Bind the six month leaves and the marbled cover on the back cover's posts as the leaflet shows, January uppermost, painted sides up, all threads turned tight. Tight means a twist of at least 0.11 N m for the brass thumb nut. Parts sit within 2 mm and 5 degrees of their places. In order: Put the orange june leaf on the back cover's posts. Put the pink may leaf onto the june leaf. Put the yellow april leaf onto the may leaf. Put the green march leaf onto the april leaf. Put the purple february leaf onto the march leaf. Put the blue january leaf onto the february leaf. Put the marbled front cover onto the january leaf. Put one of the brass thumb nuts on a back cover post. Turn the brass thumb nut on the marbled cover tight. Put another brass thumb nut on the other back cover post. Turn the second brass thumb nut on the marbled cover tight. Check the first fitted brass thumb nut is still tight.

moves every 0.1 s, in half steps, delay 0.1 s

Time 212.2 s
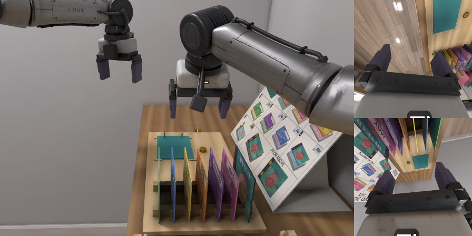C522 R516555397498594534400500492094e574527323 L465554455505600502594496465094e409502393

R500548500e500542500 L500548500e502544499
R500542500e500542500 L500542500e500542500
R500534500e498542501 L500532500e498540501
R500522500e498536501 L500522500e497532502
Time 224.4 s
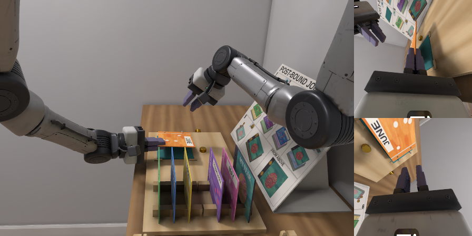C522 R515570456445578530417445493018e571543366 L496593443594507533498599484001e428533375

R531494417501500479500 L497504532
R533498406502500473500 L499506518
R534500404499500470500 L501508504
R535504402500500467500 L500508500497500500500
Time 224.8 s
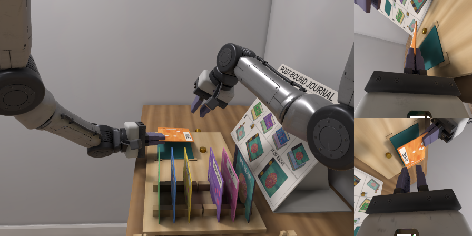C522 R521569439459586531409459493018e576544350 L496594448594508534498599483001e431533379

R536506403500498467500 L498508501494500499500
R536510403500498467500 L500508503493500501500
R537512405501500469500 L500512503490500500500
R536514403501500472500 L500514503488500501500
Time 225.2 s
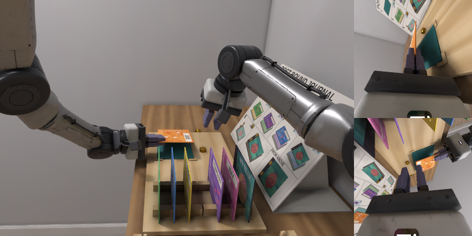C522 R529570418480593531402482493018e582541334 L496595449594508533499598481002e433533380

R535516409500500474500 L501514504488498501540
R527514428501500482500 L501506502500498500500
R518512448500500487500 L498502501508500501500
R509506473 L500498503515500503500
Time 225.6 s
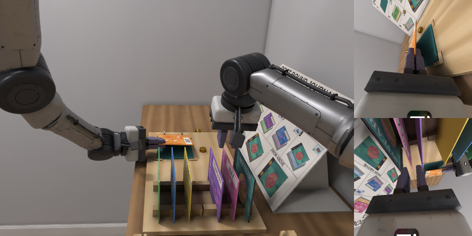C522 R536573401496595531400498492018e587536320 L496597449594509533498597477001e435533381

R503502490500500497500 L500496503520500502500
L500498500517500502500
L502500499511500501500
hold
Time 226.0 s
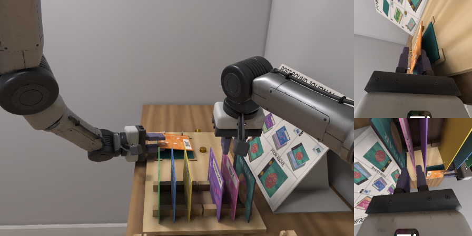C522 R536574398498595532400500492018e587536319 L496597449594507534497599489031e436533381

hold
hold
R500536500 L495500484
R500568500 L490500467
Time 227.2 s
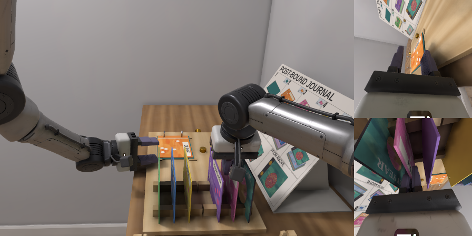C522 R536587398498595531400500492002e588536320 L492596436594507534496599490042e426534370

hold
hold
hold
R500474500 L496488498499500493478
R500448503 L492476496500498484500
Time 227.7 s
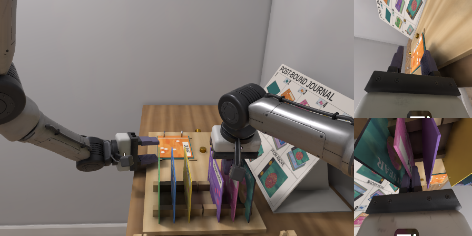C522 R536585398498595531400500492002e588536320 L492595436594505534498599490042e426534369

R497422510 L485466494500498474500
R496406518500500503500e486510518 L481462492501496469500
R496402534499500511500e486514531 L477460493500496464500
R499412544496502524500 L474460490500498464500
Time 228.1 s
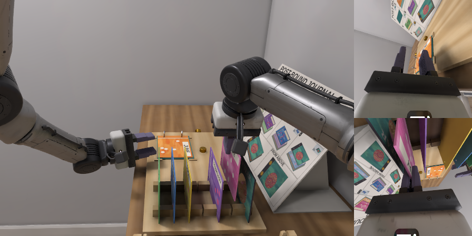C522 R536569401496595531400498492002e585538323 L489589435592488536516598490024e425535366

R499432551495502532500 L473462488500498467500
R496452554493502536500 L472464487499498470500
R491470553493502536500 L475472487500498477500e500504480
R488482553494504538500 L480480490500498484500
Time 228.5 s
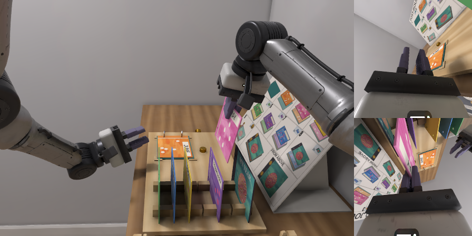C522 R535556412474593527403474494002e582541332 L483581432587468538539592490020e425535363

R484494554492504539500 L491488495
R479502554492502539500
R475508555494502538500
R469514555494504538500
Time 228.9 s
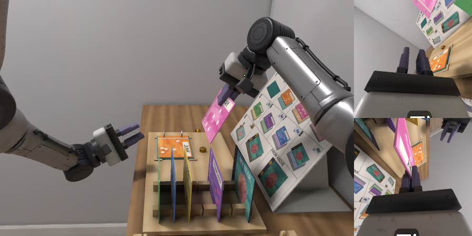C522 R531555423449583523415448498002e578542340 L481579431585463538543590491020e425535362

R462522555494504538500
R454528559494504538500
R445534563493502536500
R438540564493502536500
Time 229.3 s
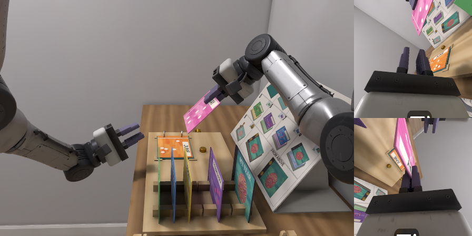C522 R522560435428567520432426504002e571543349 L481579431585463538543590491020e425535362

R431542564494504535500e449498555
R427542560495504532500e446494558
R434536549496502524500
R452526535498502514500
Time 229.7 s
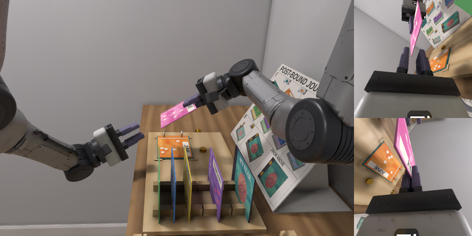C522 R507568449414548519453412509002e562542361 L481579431585463538543590491020e425535362

R475514520499500506500
R491506505
hold
hold
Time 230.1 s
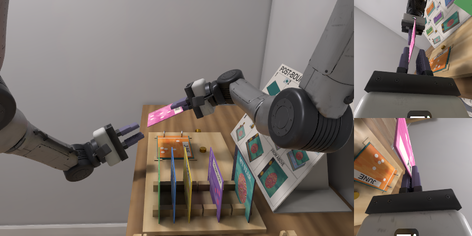C522 R503571453412544519457410509002e560542364 L481579431585463538543590491020e425535362

hold
hold
L519492508
L538484516
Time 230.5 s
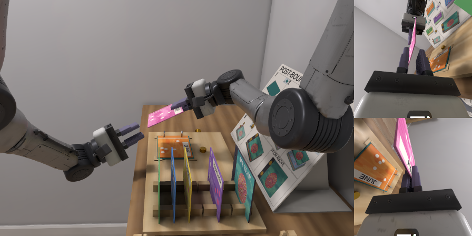C522 R503571452412544519457410509002e560542364 L482578432585464538543590491020e425535362

L540482519
L528488513500500500480
L515494506
L507496502
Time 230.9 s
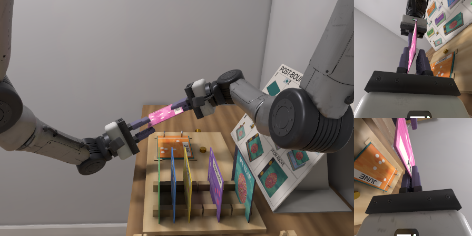C522 R503571452412544519457410509002e560542364 L489576435585463538543590491020e427536363

hold
hold
hold
hold
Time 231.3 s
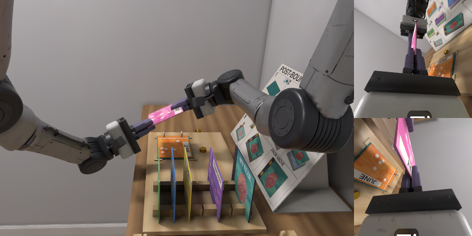C522 R503571452412544519457410509002e560542364 L489575435585463538543590491002e427536363

L501500502
hold
hold
R500500500500500500516
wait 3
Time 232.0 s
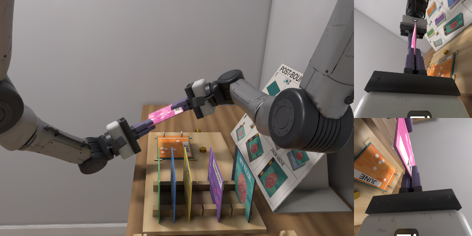C522 R503571452412544519457410509002e560542364 L489576435585463538543590491001e427536363

hold
hold
R510494500
R528486496
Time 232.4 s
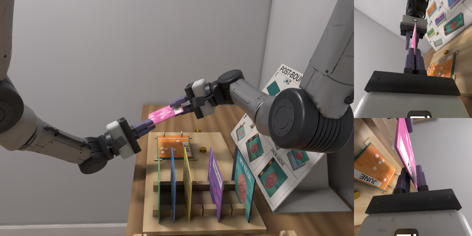C522 R503571452412544519457410509018e560542364 L489575435585463538543590491001e427536363

R540484496504500492500 L504508502499500506500
R540488502508500478500 L512524506500502516500
R530494509511500469500 L516536510497504525500
R520498512513498465500 L517542512495506532500
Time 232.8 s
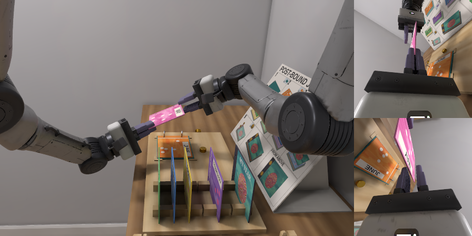C522 R511568452417552521448415506018e565543363 L491579436587469537537593490002e427536365

R514504515513498465500 L516544510496506537500
R511506517513498465500 L519542511496506537500
R507506522514500466500 L519542511496504534500
R504510528513500467500 L517540512498504530500
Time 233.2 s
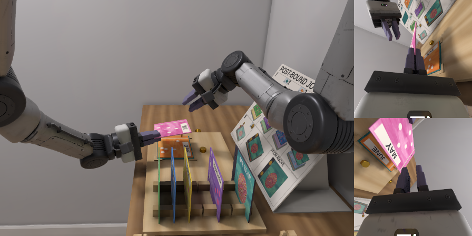C522 R514569456435571527425434496018e567543366 L495589439594497534508599485001e426534370

R500510523509500475500 L511530507499504521500
L507514505
R500502500500500497500 L502504499500500503500
hold
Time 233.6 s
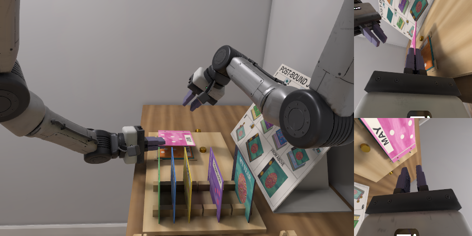C522 R514570459444577530418443494018e566542369 L497593440594506532499599485001e427533372

R500500500
R500498490502500499500 L499498511498500501500
R499496470501500494500 L497496528496498501500
R497496444500500487500e493504449 L497498538
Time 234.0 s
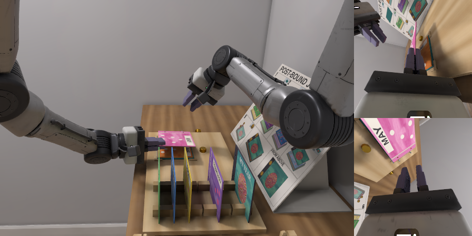C522 R514570456445578530417444494018e566543366 L496593442594508533498599483001e427533374

R497494421502500480500e491504431 L497500535
R497496406501500476500 L499504524
R496498401502500473500 L500508510
R496500401504500469500 L501510502
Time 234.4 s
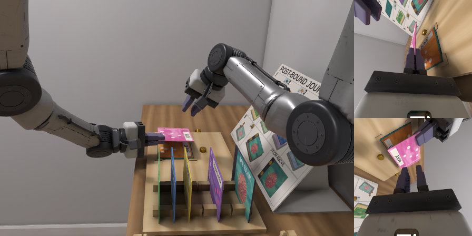C522 R513569438459586531409459493018e565543350 L496594448594508533498598483001e430533378

R498504400503500468500 L500510500498500501500
R498508400503500468500 L498508501496500501500
R498510403503500468500 L500508503493500501500
R498512403502500470500 L501508502493500501500
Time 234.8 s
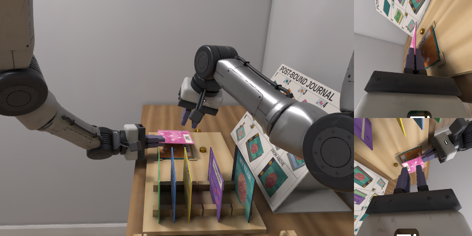C522 R513570419478592533402479492018e565540333 L496595448594509533498598481001e432533380

R499514404502500473500 L500508500494500499500
R499516414501500479500 L500506500497500500538
R498514433500500484500 L500504500503500500500
R498510458501500492500 L498502501511500501500
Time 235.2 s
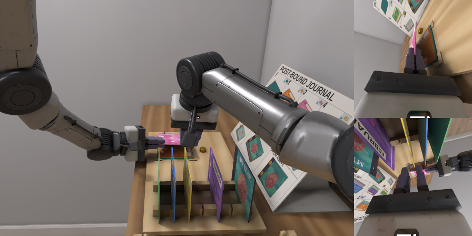C522 R513573400495594535400497492018e566536319 L496597448594510533498597478001e433533380

L498500501517500502500
L501498502515500503500
L501498502511500501500
hold
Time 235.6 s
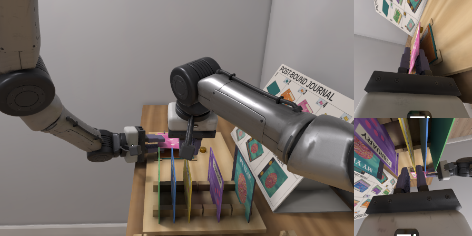C522 R512574396497594535400500492018e566535318 L496597448594507534496599489030e434533380

L500500500503500500500
L500500500
hold
hold
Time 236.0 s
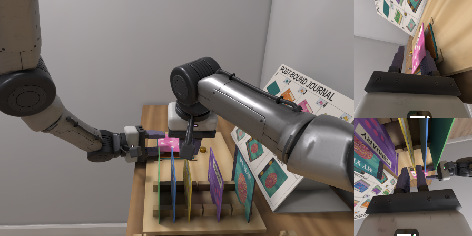C522 R512574396497594535400500492018e566535318 L496597448594507534496599490039e434533380

R499536498 L495500484
R499566498 L490500467
R500564497499500498500 L487500457
R500540500500500500482 L489498460
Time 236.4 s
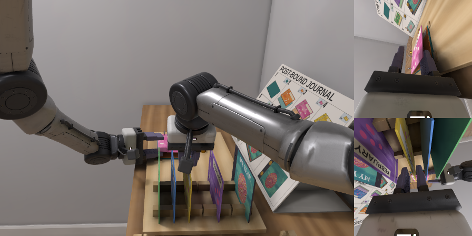C522 R512585396497594535400500492018e567536319 L494597441594507534496599490039e430534375

R501520502 L489498463
R502510499 L489498463
Re505502506 L492500476
R500500500 L497500492
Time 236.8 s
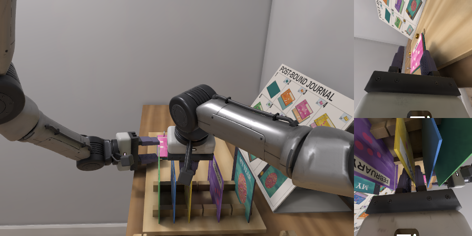C522 R512587396497594535400500492004e568536319 L492596435594507534496599490039e425534369

hold
hold
hold
hold
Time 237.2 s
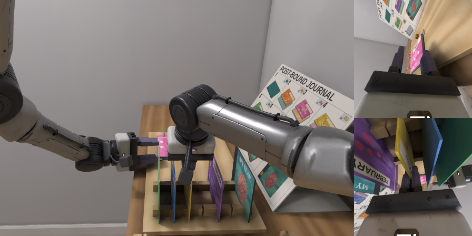C522 R512587396497594535400500492002e568536320 L492596435594507534496599490039e425534369

hold
R500476500 L496488498499498493480
R500452503 L492476496500498484500
R496426511 L485468494500498474500
R496410521500500500500 L481462495501496469500
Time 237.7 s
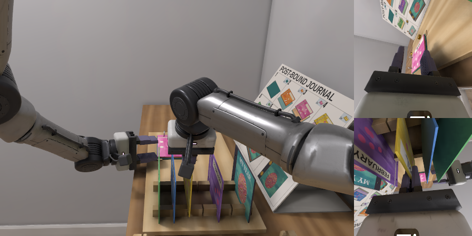C522 R512580397497594535400499492002e567536319 L491593435594500535504599490034e425534367

R502410534499500511500 L478460494500496464500
R507422545496502524500 L475460491500496464500
R512442551493502531500 L475462491500498467500
R509458551493502536500 L473464491499498470500
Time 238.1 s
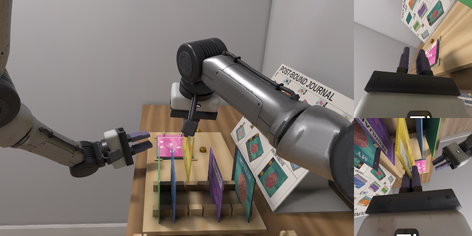C522 R513562404486593533401488493002e563537323 L486585433590477537529595490019e425535364

R505472552493504536500 L473472491500498477500
R505482552493504536500e504514540 L480480490500498484500
R504492553493502536500e506512541 L489488496
R502498554496502537500e504510538
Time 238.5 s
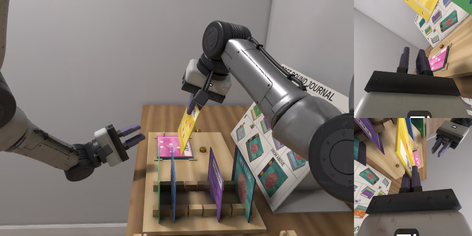C522 R514557416462588528408461497002e563540332 L481579431585464538542590490019e424535362

R496504554496502537500
R494510553493504536500
R492514557493504536500
R488520560494502538500
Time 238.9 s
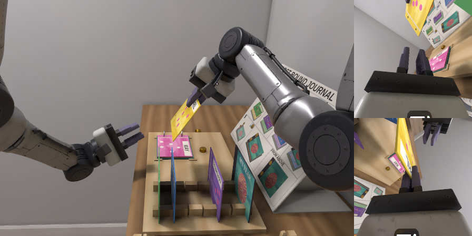C522 R513558427440576525421438501002e562541340 L481579431585464538543590491019e424535362

R482526562494502538500
R478530563494504535500
R469536567494504535500
R465540568493502533500
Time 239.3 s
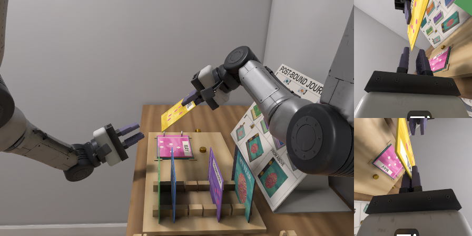C522 R509564441422559523441419506002e561542352 L481579431585464538543590491019e424535362

R467536559495502527500
R475526543496502518500
R486516521
R495506507e506500511
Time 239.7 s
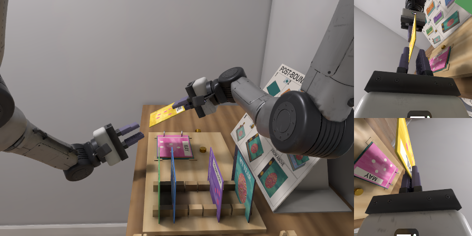C522 R503570452413544523457410509002e558542362 L481579431585464538543590491019e424535362

R500502500500500500500
hold
hold
L519492508
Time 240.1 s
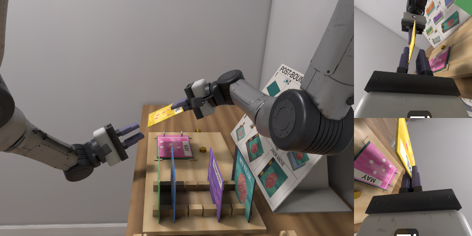C522 R503571452413544523457410509002e559542362 L481579431585464538543590491019e424535362

L538484516
L540482519
L528488513500500500480
L515494506
